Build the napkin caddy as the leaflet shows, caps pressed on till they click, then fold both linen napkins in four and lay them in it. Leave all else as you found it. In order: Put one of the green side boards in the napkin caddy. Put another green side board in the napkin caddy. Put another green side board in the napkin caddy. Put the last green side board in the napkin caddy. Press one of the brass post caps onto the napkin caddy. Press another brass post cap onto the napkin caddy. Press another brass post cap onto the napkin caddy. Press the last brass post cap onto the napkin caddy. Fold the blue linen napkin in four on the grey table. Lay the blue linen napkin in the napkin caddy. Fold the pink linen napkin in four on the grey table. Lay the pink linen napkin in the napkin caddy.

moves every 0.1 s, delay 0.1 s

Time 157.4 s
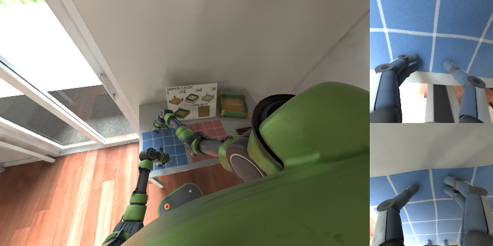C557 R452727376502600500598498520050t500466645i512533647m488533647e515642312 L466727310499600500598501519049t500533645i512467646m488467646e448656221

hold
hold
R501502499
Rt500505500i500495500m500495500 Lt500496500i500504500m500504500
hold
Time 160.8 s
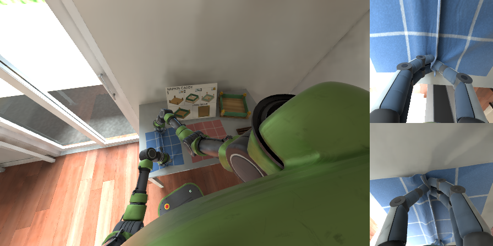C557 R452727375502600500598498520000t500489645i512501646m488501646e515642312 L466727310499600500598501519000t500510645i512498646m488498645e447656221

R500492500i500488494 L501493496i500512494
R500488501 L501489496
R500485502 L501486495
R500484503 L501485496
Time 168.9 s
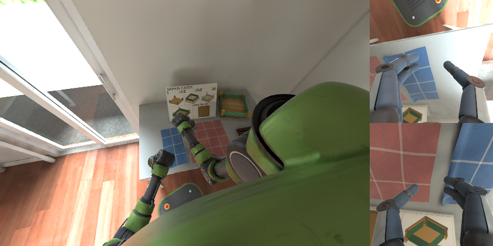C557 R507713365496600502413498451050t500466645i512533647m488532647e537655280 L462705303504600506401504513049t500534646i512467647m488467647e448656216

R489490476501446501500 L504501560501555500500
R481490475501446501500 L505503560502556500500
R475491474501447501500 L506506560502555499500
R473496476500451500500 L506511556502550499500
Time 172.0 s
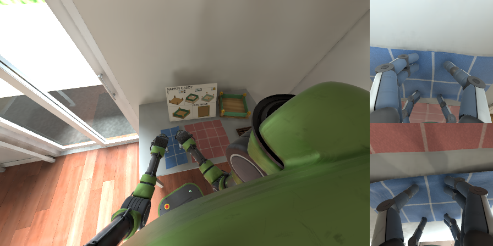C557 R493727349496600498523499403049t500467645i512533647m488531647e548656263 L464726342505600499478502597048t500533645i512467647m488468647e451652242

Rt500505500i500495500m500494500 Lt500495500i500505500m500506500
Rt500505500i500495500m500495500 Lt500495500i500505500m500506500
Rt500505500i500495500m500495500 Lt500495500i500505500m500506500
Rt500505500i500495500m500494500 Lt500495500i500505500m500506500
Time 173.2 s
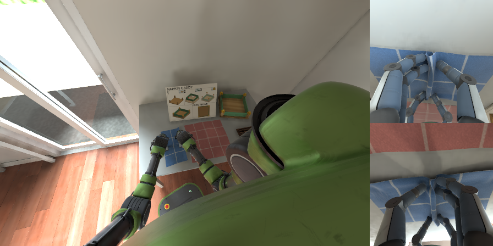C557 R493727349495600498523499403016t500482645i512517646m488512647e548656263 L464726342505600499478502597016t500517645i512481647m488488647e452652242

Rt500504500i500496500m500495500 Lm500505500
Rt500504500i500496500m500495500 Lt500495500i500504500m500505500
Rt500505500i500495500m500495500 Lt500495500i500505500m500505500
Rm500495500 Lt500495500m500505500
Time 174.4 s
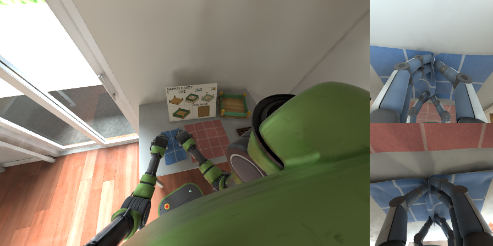C557 R493726349495600498523499403000t500487646i512505647m488503647e548656263 L464726342505600499478502597000t500512646i512494647m488496647e451652242

Rt500518492i500488494m500486493 Lt500493497i500504498m500506497
Lt500487494i500509496m500511495
Lt500483492i500512494m500514493
R501501499 L499501498
R501499499 L499499498
R501496499 L499496498
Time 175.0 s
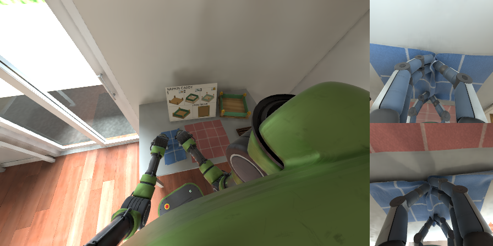C557 R493727349495600498523499403000t500488645i512504646m488503647e548656263 L464726342505600499478502597000t500511645i512496646m488497647e452652242

R502492499 L498492498
R503488499 L498488498
R504485499i500490495 L497485498
R503484499 L497485498
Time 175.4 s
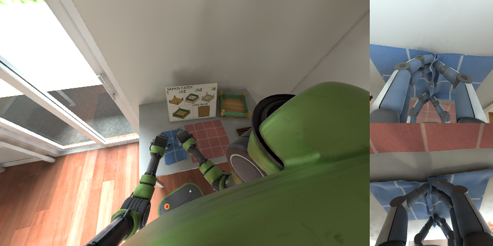C557 R493725348495600497523498403000t500489645i512504646m488503647e549656262 L464724341505600499478502597000t500511645i512496646m488497647e451653240

R503485499 L497485498
R502488500500500499500 L497488498500499500500
hold
hold
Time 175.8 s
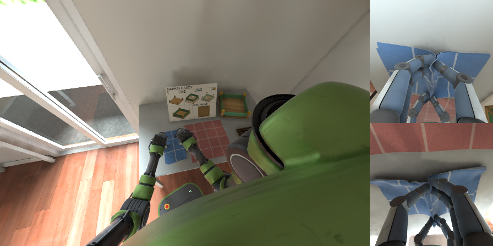C557 R493720348495600497523498403000t500489645i512504646m488503647e549656262 L464720341506600499477502597000t500511645i512496646m488496647e451653240

hold
L498500498
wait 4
R500495499 L500495499
R497490498 L503491499
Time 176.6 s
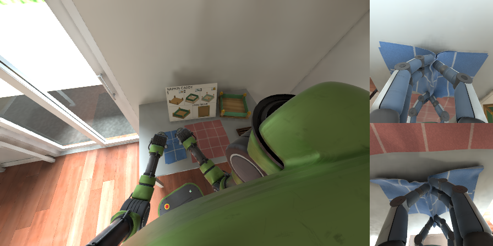C557 R493719348496600497523498403000t500489645i512504646m488503647e549656262 L464719341506600499477502597000t500511645i512496646m488496647e451653239

R497486498 L503486500
R498483498 L502484499
R499475499 L501476499
R500467499 L500468499
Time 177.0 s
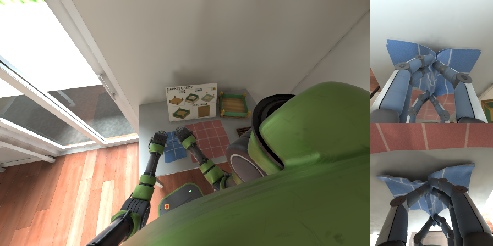C557 R493715348496600497523498403000t500490645i512504646m488503647e549656262 L464715341505600499477502597000t500510645i512496646m488497647e451653239

R500460499 L500460499
R500457499 L500456499
R500455499 L500455499
R499455499 L500454499
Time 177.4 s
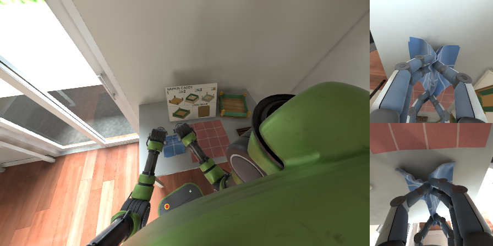C557 R493701348496600497523498403000t500490645i512504646m488503647e549656262 L464701341506600500477502597000t500510645i512496646m488497647e451653239

R499455499 L500455499
R500455499 L500454499
R499454499 L499454499
R497453500500499500500 L497453500
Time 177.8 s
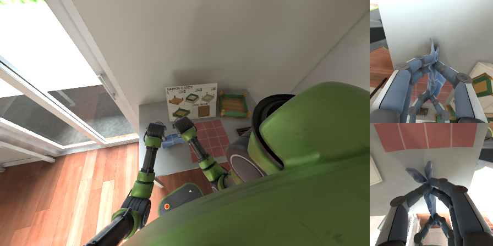C557 R492686348496600497523498403000t500490645i512504646m488503647e547656265 L464686341505600500477502597000t500510645i512496646m488497647e452652241

R488450502500498500500 L488450501500499500500
R478447505500497500500 L479447503500497500500
R471447508500496500500 L472447503500496500500
R469450508500496499500 L470450504500496500500
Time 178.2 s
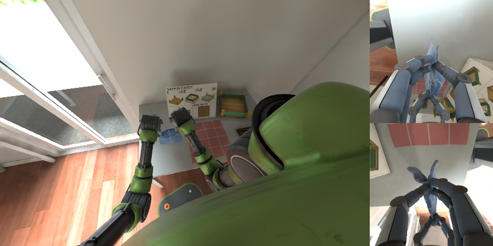C557 R488669350496600498525499403000t500490645i512504646m488503647e541656272 L460669342506600500475502597000t500510645i512496646m488497647e451651247

R473458507499496499500 L473458503499496500500
R478466504499497500500 L479467502
R486477502 L486477500500498500500
R491485501 L492485499
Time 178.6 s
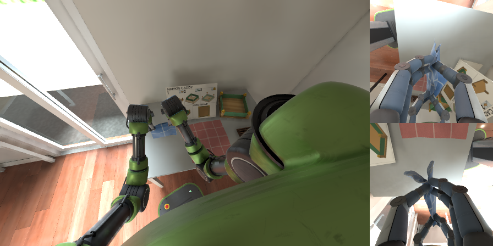C557 R479655352496600497529498404000t500490645i512504646m488503647e531654285 L452655343506600499471502596000t500510645i512496646m488497647e450647254

R496492500500499500500 L496492499
hold
hold
L500499499
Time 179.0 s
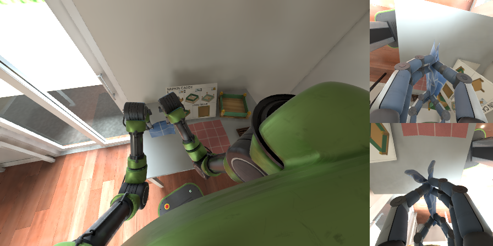C557 R477653352496600497530498405000t500490645i512504646m488503647e528653288 L450653343506600500470502596000t500510645i512496646m488497647e449647256

hold
hold
hold
hold
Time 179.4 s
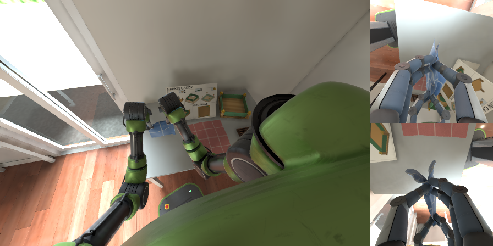C557 R477653352496600497530498405000t500490645i512504646m488503647e528653288 L450653343506600500470502596000t500510645i512496646m488497647e449647256

hold
hold
B501496499
B502485497
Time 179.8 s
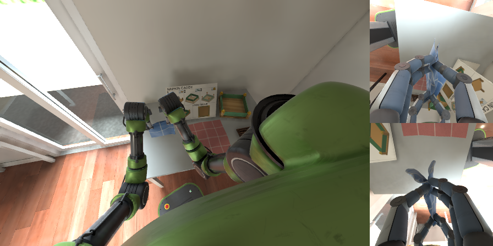C557 R477653353496600497530498405000t500490645i512504646m488503647e528653288 L450653343506600500470502596000t500510645i512496646m488497647e449647256

B503472494
B504460492
B505451490
B505444489
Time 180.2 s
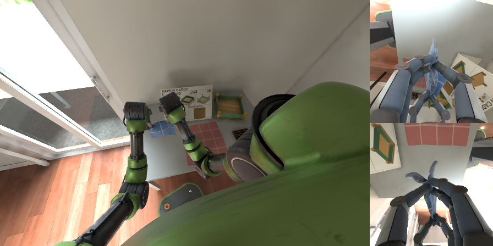C557 R479653353497600497530498405000t500490645i512504646m488503647e527653288 L451653344506600500470502596000t500510645i512496646m488497647e449647256

B506441488
B506443488
B505448489
B504456491
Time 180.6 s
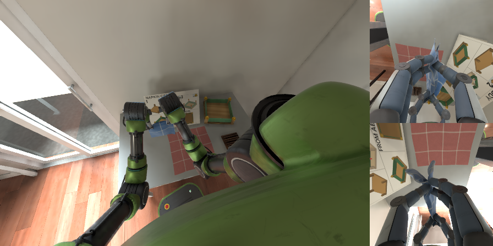C557 R477653352496600496530498405000t500490645i512504646m488503647e524653286 L450653343506600500470502595000t500510645i512496646m488497647e446646254

B503467493
B502479496
B501491498
B503493495
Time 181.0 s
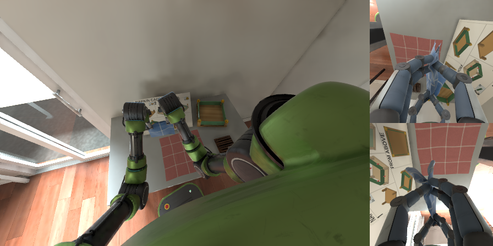C557 R476653352496600496531498405000t500490645i512504646m488503647e525653286 L449653343505600500470502595000t500510645i512496646m488497647e447647254

B506486489
B511473481
B514461474
B517452467
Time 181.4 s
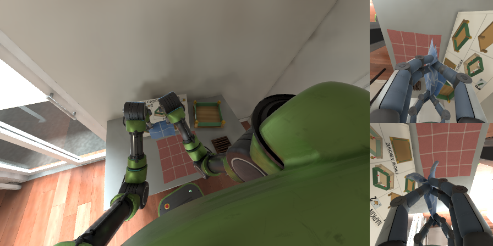C557 R479652354497600497530498405000t500490645i512504646m488503647e529653290 L451652345507600501470501596000t500510645i512496646m488497647e451647257

B519445462
B521441458
B522438456
B521438456
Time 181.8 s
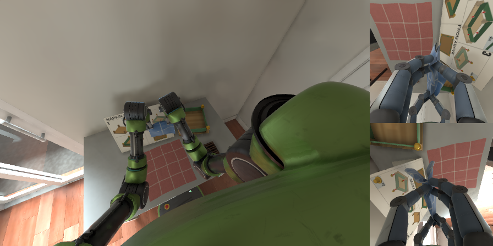C557 R477653352496600496530498405000t500490645i512504646m488503647e524653285 L450653343506600500470502596000t500510645i512496646m488497647e446646252

B521439457
B520442459
B518448463
B516455468
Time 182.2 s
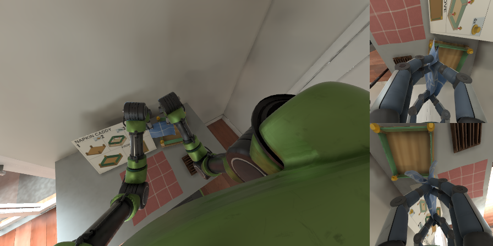C557 R477653352496600496530498405000t500490645i512504646m488503647e525653285 L450653343506600500470502596000t500510645i512496646m488497647e447647252

R498498496 B513464474
B510474481
B506485489
hold
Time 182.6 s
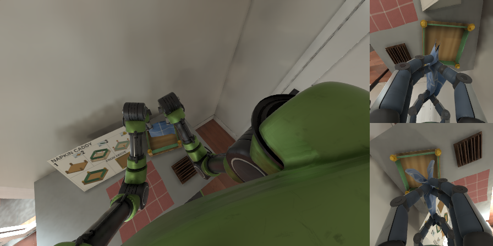C557 R477653351496600496531498405000t500490645i512504646m488503647e525653286 L449653342505600500470502595000t500510645i512496646m488497647e447647253

hold
hold
hold
hold
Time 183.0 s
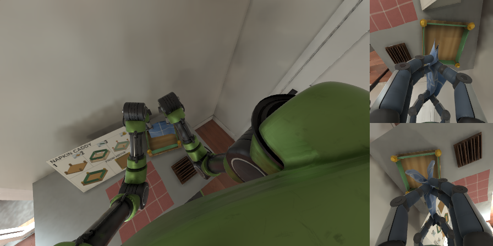C557 R477652352496600497531498405000t500490645i512504646m488503647e528653289 L450652343506600500470502595000t500510645i512496646m488497647e450647257

hold
hold
hold
hold
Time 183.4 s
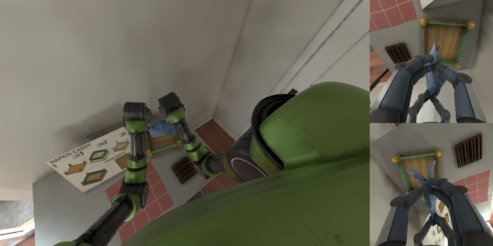C557 R477653352496600496530498405000t500490645i512504646m488503647e527653288 L450653343506600500470502596000t500510645i512496646m488497647e449646256

hold
hold
hold
hold
